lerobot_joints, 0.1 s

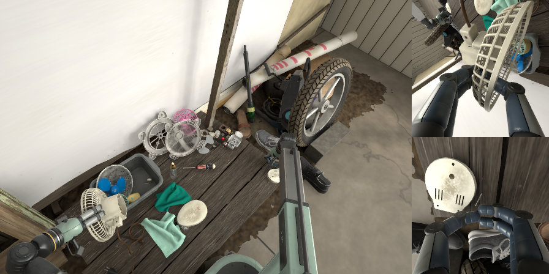R joints 56 76 257 0 -76 -63, 420 -713 121, 0 0 -100, 99 13 0, 0, tips 0 -9 129, 12 5 130, -12 4 130. L joints 13 97 158 56 -95 -119, 652 103 463, 18 -81 -56, 45 57 -68, 0, tips 0 8 144, 12 -5 146, -12 -6 146. Torso joints 19. Camera 250 83 1340, 36 -43 -82, -68 -72 8
{"right_j1.pos": 55.6, "right_j2.pos": 76.1, "right_j3.pos": 256.9, "right_j4.pos": -0.3, "right_j5.pos": -76.0, "right_j6.pos": -63.1, "right_grip.pos": 0, "right_thumb_x.pos": 0.0, "right_thumb_y.pos": -9.0, "right_thumb_z.pos": 128.9, "right_index_x.pos": 11.5, "right_index_y.pos": 4.6, "right_index_z.pos": 130.3, "right_middle_x.pos": -11.5, "right_middle_y.pos": 4.4, "right_middle_z.pos": 130.4, "left_j1.pos": 13.1, "left_j2.pos": 97.2, "left_j3.pos": 158.0, "left_j4.pos": 56.1, "left_j5.pos": -94.7, "left_j6.pos": -118.7, "left_grip.pos": 0, "left_thumb_x.pos": 0.0, "left_thumb_y.pos": 7.9, "left_thumb_z.pos": 144.2, "left_index_x.pos": 11.5, "left_index_y.pos": -4.6, "left_index_z.pos": 146.0, "left_middle_x.pos": -11.5, "left_middle_y.pos": -6.0, "left_middle_z.pos": 146.2, "t1.pos": 19.5}

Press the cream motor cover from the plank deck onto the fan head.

{"right_j1.pos": 55.6, "right_j2.pos": 75.3, "right_j3.pos": 262.7, "right_j4.pos": 0.2, "right_j5.pos": -74.9, "right_j6.pos": -64.3, "right_grip.pos": 0, "right_thumb_x.pos": 0.0, "right_thumb_y.pos": -6.5, "right_thumb_z.pos": 127.3, "right_index_x.pos": 11.5, "right_index_y.pos": 3.2, "right_index_z.pos": 129.5, "right_middle_x.pos": -11.5, "right_middle_y.pos": 2.9, "right_middle_z.pos": 129.2, "left_j1.pos": 13.2, "left_j2.pos": 97.2, "left_j3.pos": 158.2, "left_j4.pos": 56.3, "left_j5.pos": -94.8, "left_j6.pos": -118.7, "left_grip.pos": 0, "left_thumb_x.pos": 0.0, "left_thumb_y.pos": -23.1, "left_thumb_z.pos": 122.3, "left_index_x.pos": 11.5, "left_index_y.pos": 22.2, "left_index_z.pos": 128.2, "left_middle_x.pos": -11.5, "left_middle_y.pos": 20.3, "left_middle_z.pos": 129.8, "t1.pos": 19.7}
